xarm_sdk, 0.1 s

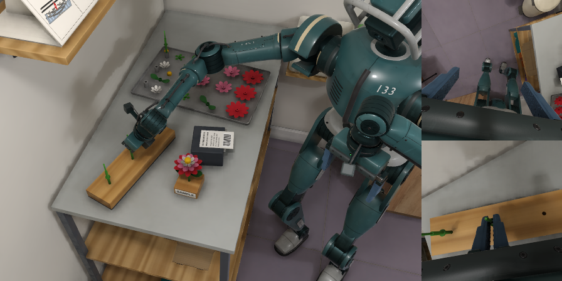R 575 -494 122, 14 -55 -82, -97 -26 1, 7. L 390 147 400, 0 0 -100, 0 -100 0, 110. Base. Camera 997 346 1197, -44 -47 -76, -73 68 0
right.set_servo_cartesian([574.5, -493.5, 122.5, 179.5, -34.6, -74.6])
right.set_gripper_position(54)
left.set_servo_cartesian([389.9, 146.9, 399.8, 180.0, -0.1, 0.1])
left.set_gripper_position(850)
base.move(0.0, 0.0, 0.0)

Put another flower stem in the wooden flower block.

right.set_servo_cartesian([573.6, -493.1, 117.5, 179.5, -34.3, -74.6])
right.set_gripper_position(0)
left.set_servo_cartesian([390.0, 147.3, 399.7, 180.0, -0.1, 0.1])
